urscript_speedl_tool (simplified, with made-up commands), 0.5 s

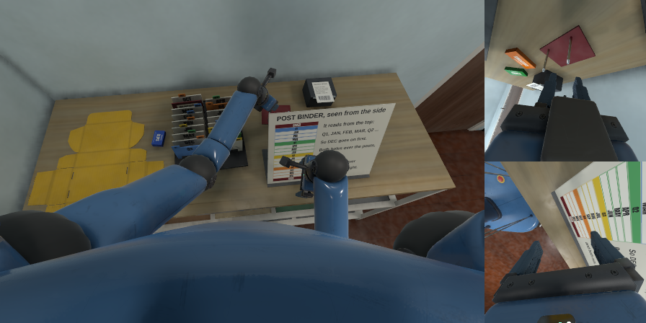R 197 682 241, -2 98 21, 16 -20 97, 94. L 117 718 574, 42 82 39, -69 1 72, 35. Base. Head 0 66. Camera 845, 0 91 41, 100 0 0

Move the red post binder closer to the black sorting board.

right: speedl(in_tool([0.000, 0.000, 0.000, 0.00, 0.00, 0.00]), a=5)
right: rq_move(0)
left: speedl(in_tool([0.020, 0.000, 0.029, -0.02, 0.01, -0.01]), a=5)
left: rq_move(160)
set_base([0.000, 0.000, 0.000])
set_head([0.00, 0.00])
